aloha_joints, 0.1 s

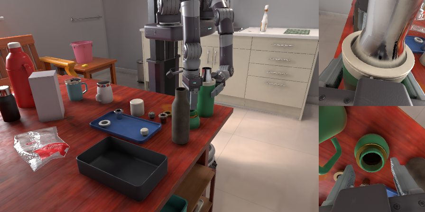R joints 36 52 28 87 0 12 -90, 365 -413 847, 0 0 -100, 81 -59 0, 69. L joints -43 85 26 54 -49 -68 11, 360 -298 862, 3 -98 -22, -100 -3 0, 87. Torso joints 819. Base. Camera 894 -1172 1252, -62 66 -41, 74 67 -3
[-0.745, 1.492, 0.446, 0.950, -0.850, -1.181, 0.195, 0.92, 0.632, 0.916, 0.495, 1.526, -0.007, 0.205, -1.564, 0.73, 0.819, 0.000, 0.000, 0.000]

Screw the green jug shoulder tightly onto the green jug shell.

[-0.746, 1.493, 0.444, 0.949, -0.851, -1.180, 0.198, 0.78, 0.633, 0.917, 0.494, 1.525, -0.007, 0.207, -1.566, 0.73, 0.819, 0.000, 0.000, 0.000]
